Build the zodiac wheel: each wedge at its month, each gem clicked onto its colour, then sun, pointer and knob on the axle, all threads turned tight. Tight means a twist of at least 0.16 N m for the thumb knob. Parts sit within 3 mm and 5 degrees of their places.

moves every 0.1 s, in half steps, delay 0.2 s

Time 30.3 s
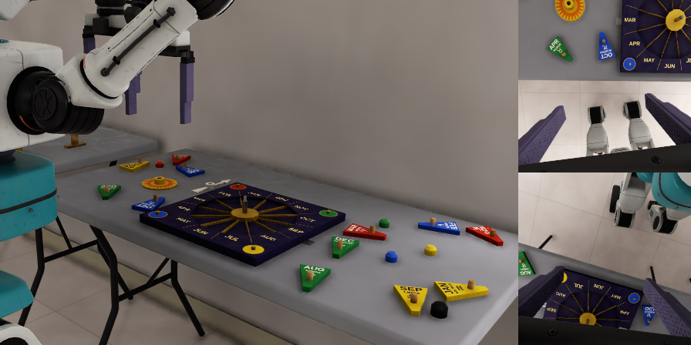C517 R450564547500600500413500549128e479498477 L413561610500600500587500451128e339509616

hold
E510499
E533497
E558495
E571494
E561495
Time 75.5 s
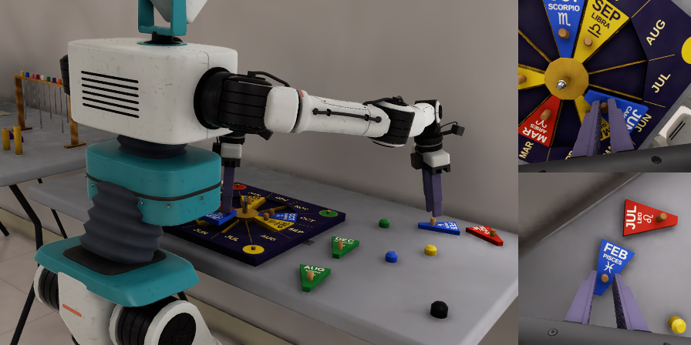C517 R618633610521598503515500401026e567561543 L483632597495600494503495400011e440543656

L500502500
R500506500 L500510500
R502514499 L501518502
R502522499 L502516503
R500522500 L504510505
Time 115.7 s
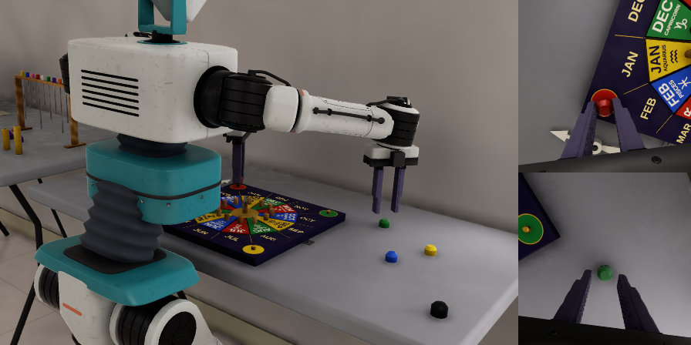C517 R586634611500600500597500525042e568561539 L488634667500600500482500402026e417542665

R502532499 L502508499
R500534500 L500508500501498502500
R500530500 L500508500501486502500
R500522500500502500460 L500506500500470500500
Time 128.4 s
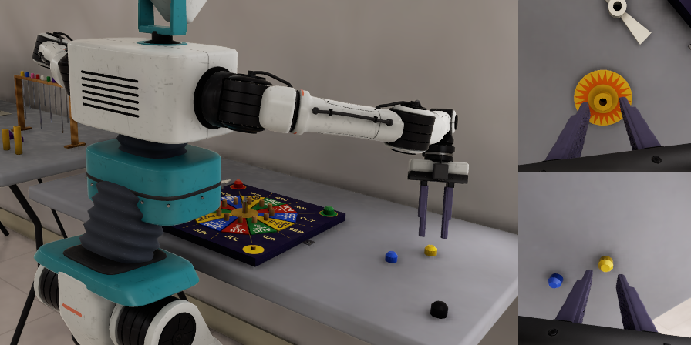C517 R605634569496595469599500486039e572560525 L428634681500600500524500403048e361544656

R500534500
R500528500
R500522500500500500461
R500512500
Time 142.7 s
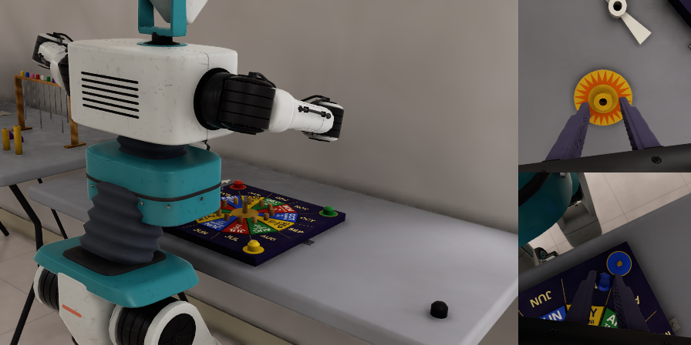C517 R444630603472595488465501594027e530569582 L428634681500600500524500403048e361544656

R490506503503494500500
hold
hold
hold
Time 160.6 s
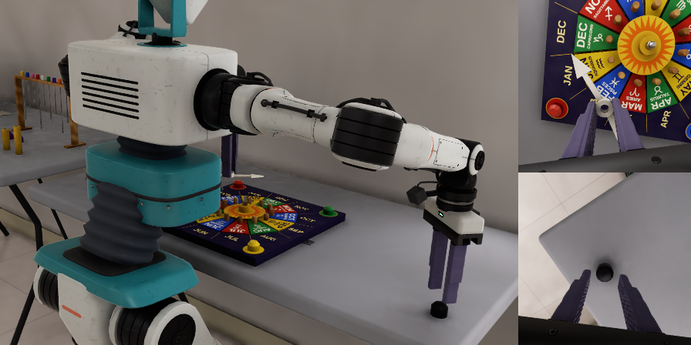C517 R590634501500600500480500598045e538547450 L484622637500600500458500409025e416535664

L522500444500538500500
L522500444500538500500
L522500444499538498500e546496481
L524502446499536498500
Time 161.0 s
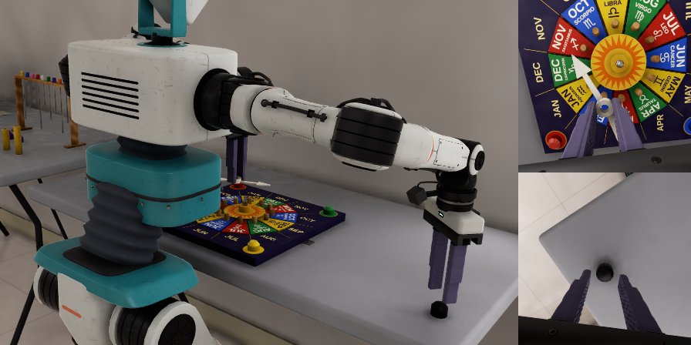C517 R590634501500600500480500598045e538547450 L489622625500600500435500424025e426536661

L522506450500536500500
L520510454500534500500
L514510469499526498500
L508508484499516498500
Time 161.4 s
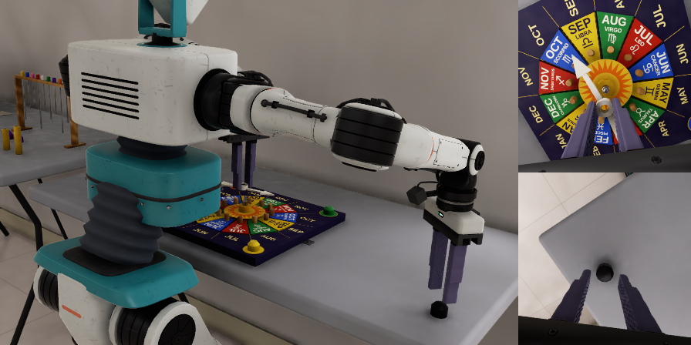C517 R590634501500600500480500598045e538547450 L494623614500600500417499445025e436536657

L502504493
hold
L500500500
hold
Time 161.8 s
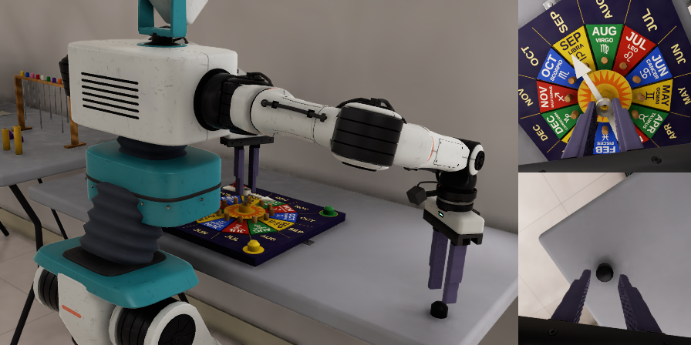C517 R590634501500600500480500598045e538547450 L495624612500600499413500451025e437537657

R500502500
R500510500 L500504500501500502500
R498520501 L500508500
R498530501 L499512498
R500534500 L500514500
R500528500 L500516500
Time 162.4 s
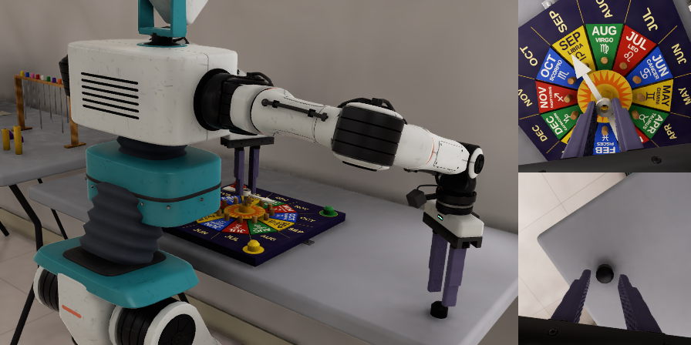C517 R589637501500600500480500598045e539547451 L495625612499600500413499451025e438538656

R501520502500500500460 L500516500
R500512500500500500460 L500512500
R500504500502500499460 L500510500
L500506500
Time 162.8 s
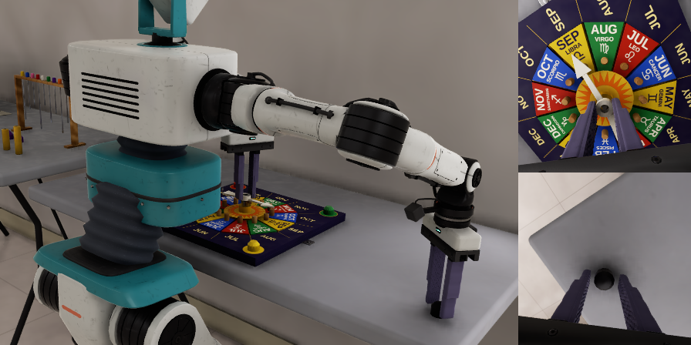C517 R589642501500600500480500598045e540547452 L495628611499600500413499451025e438539656

R500500500 L500504500
R500500500500500500469
hold
hold
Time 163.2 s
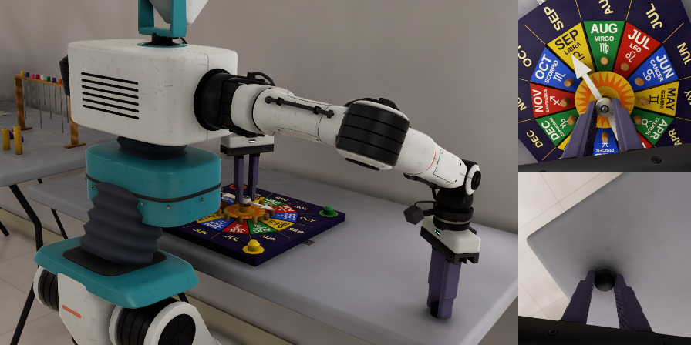C517 R589643501500600501480499598031e540547452 L495630611499600500413499451025e439540656

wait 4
L500504500
L500510500
L500512500500502500500
L500508500500502500515
L500504500
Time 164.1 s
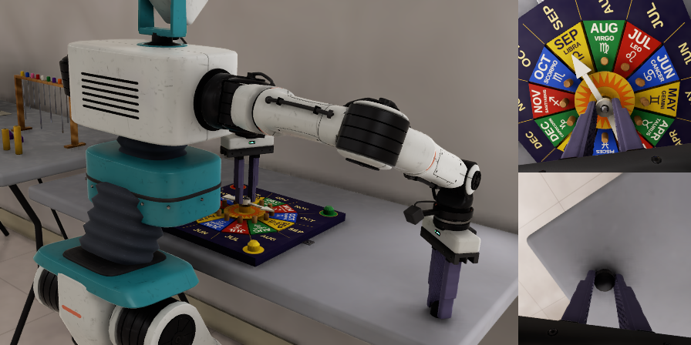C517 R589643501500600501480499598031e540547452 L495631611499600500413499451025e439541656

L500502500
hold
hold
hold
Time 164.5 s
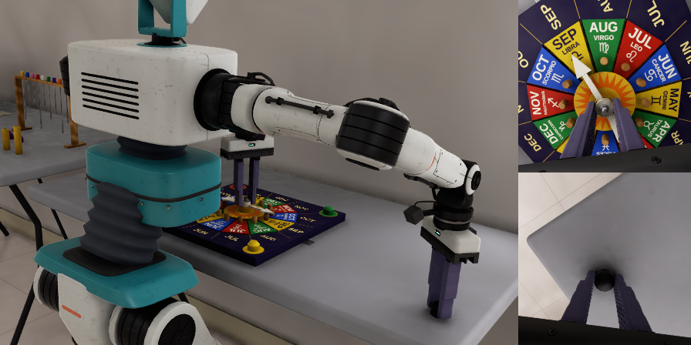C517 R589643501500600501480499598031e540547452 L495632612499600500412499452040e439542656

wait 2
R500492500 L500494500
R500478500 L497482502
R500450500500498500500 L487466510e482474506
R497426505498496501500 L476454521
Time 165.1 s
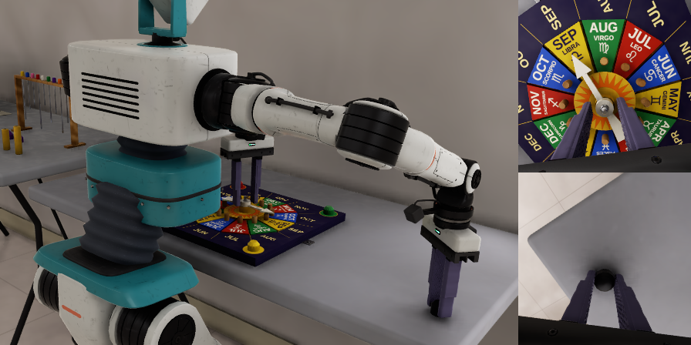C517 R589640501500600501480499598031e539546451 L494630612499600500412499452040e438541657

R483416521498488501500 L455462540
R469424535500478500500 L436478558
R452450556500470500500e504506502 L424492568
R437478572500464500500e517510512 L419498569
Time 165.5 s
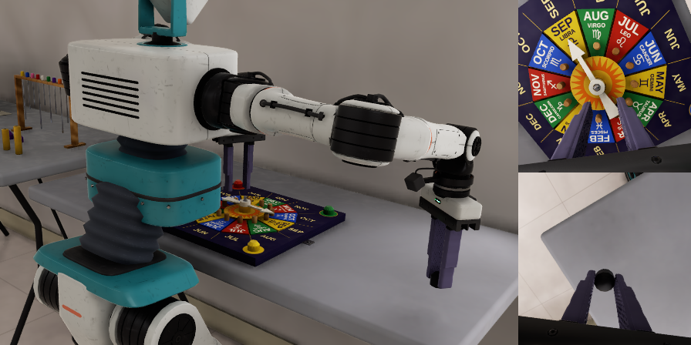C517 R586624505500600500471500596031e536545449 L485623620500600500412500452040e426536662

R433494580500462500500 L420500570
R431500580500464503500 L419502571e392500508
R429500581500464503500 L419500571
R430500583501462502500 L420500570
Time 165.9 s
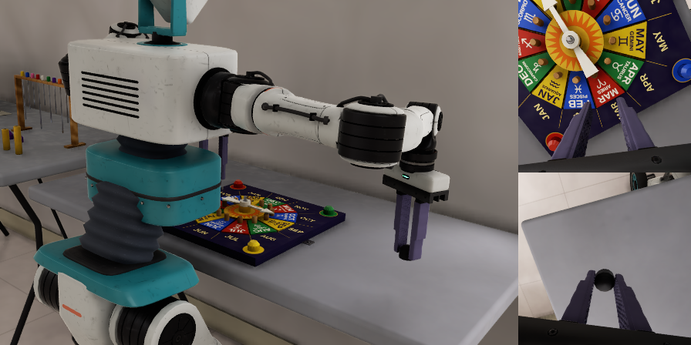C517 R572621521501600500446501584031e542547453 L468622635500600500412500452040e402536666

R430500583501462502500 L420500570
R429500581501464502500 L420500570
R431500580501464502500 L420500570
R432500582501462502500 L420500570e410512466
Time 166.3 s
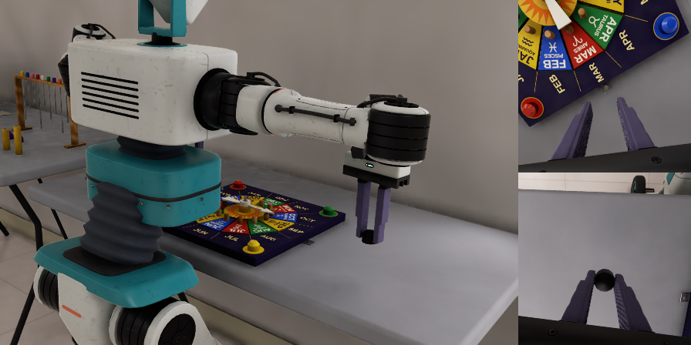C517 R557621539500600500425500566031e554549465 L450622651500600499412500452040e378539663

R430502583501462502500 L420500570e418512463
R432500582501464502500e555512612 L422500572e429520464
R431498580501464502500e544506621 L422500572e432520462
R429500581501464502500 L420498570e446514464
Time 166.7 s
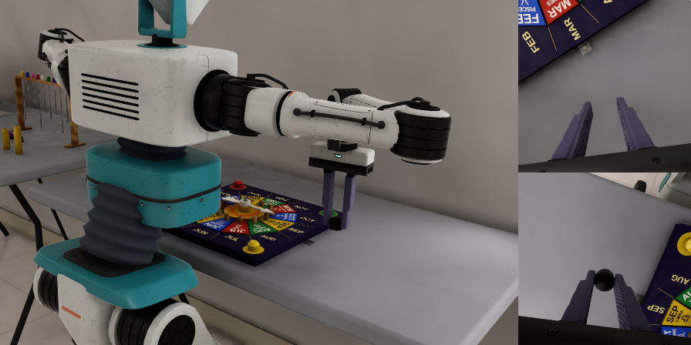C517 R542621557500600500409500542031e568552487 L433622666500600499412500452040e360543655

R429502581501462502500 L427490565
R432500582503462500500 L436482558
R429500581503464500500 L456482537
R429500581501464502500 L478488520
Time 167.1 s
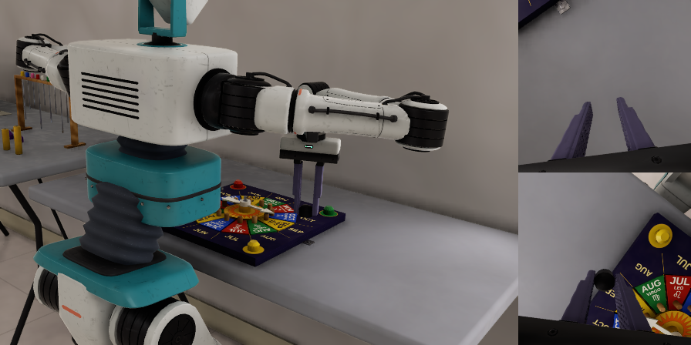C517 R528621572500600499402500519031e573554508 L419621679500600499412500452040e351545649

R431500580500462500500 L492494509
R432500582501462502500
R429500581503462500500e459494606
R431500580503464500500
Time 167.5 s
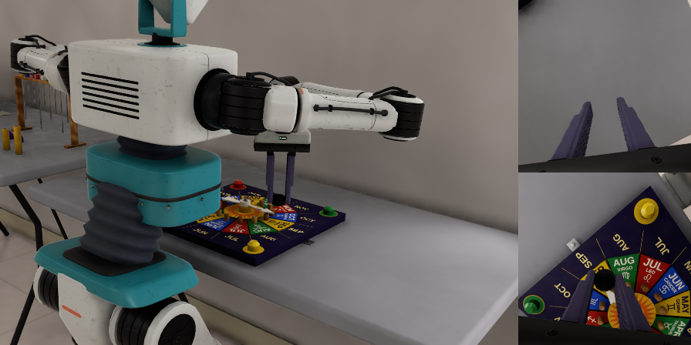C517 R511621592500600499401500487031e567557543 L414619683500600500412499452040e348546647

R435506576501464502500
R444512565501466502500
R463510544503474500500
R480508523503486500500
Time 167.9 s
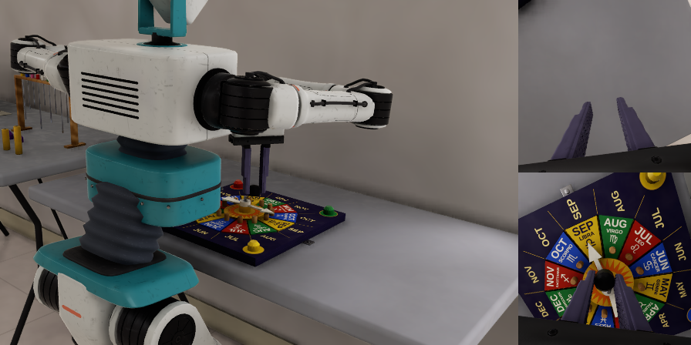C517 R497622608500600499408499461031e556556562 L414619683499600500412499452040e348546647

R492504509501494502500
hold
hold
hold
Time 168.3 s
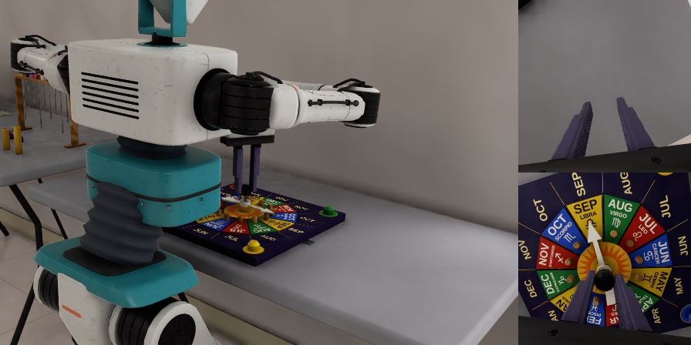C517 R495623612499600500411499455031e554557565 L414619683499600500412499452040e348546647

hold
hold
hold
R502500499
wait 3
R498502501
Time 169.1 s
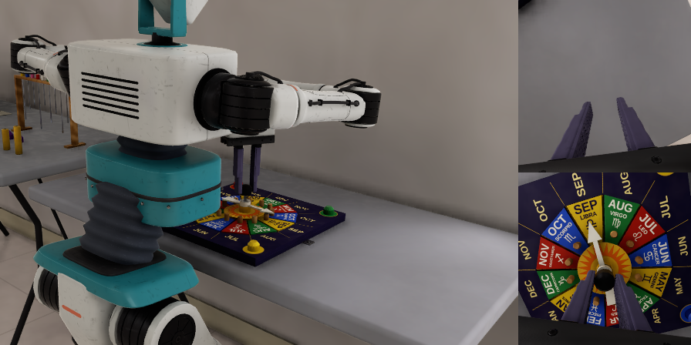C517 R495623611499600500411499455031e554557565 L414619683499600500412499452040e348546647

R498504501
R500506500
R500508500
R500508500
R500508500
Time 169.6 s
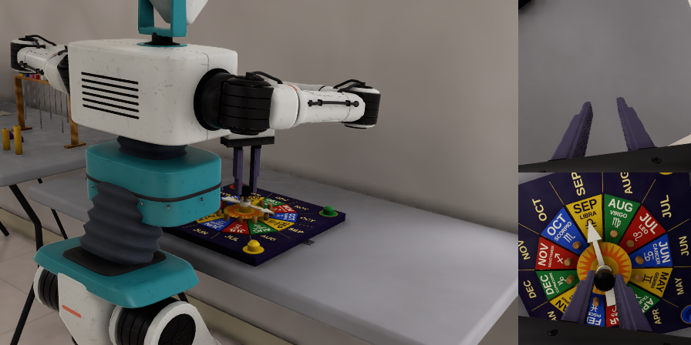C517 R495625611499600500411499455031e554557565 L414619683499600500412499452040e348546647

R500508500
R500508500
hold
R500502500
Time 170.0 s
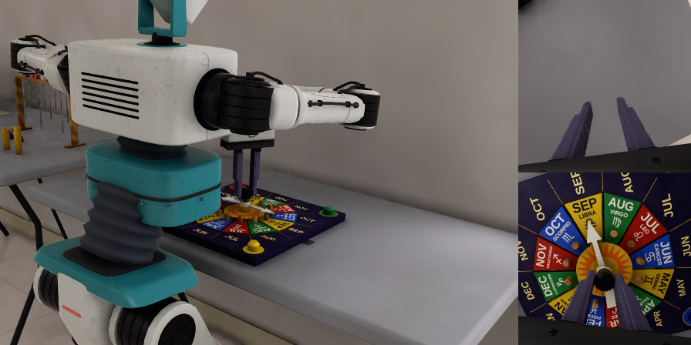C517 R495626612499600500411499455031e554558565 L414619683499600500412499452040e348546647

hold
hold
R500500500500542500500
R500500500500586500500
R500500500500602500500
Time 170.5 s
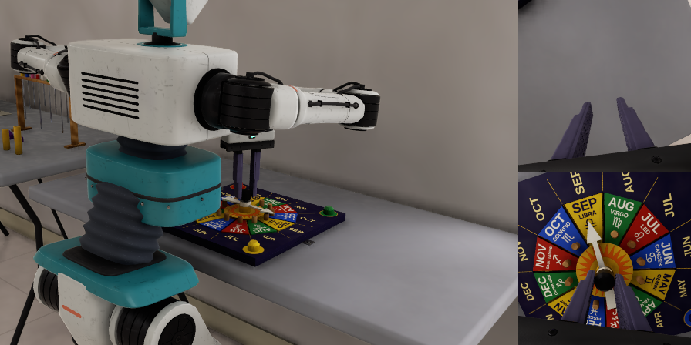C517 R495627611499600500409500458031e554559565 L414619683499600500412499452040e348546647

R500500500500604500500
R500500500500604500500
R501500502498604501500
R501500502498604501500
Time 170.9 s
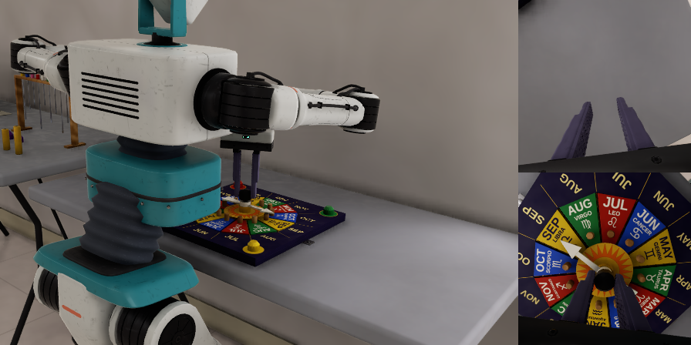C517 R495627611500600500405500532031e554561565 L414619683499600500412499452040e348546647

R501500502500604500500
R501500502500604500500
R501500502500604500500
R501500502500604500500
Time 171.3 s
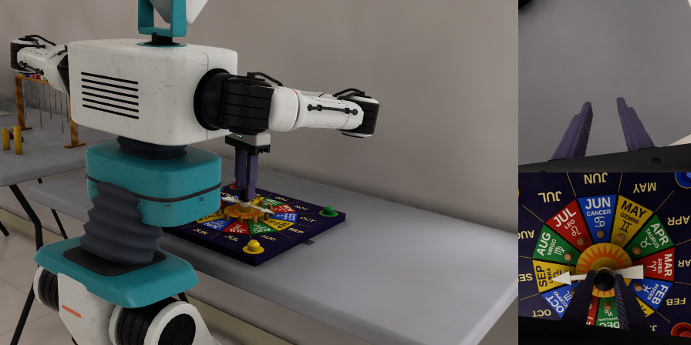C517 R495627612500600500455500589031e554563565 L414619683500600500412499452040e348546647

R501500502500604500500
R501500502500604500500
R500500500500604500500
R502500499500604500500e494520499
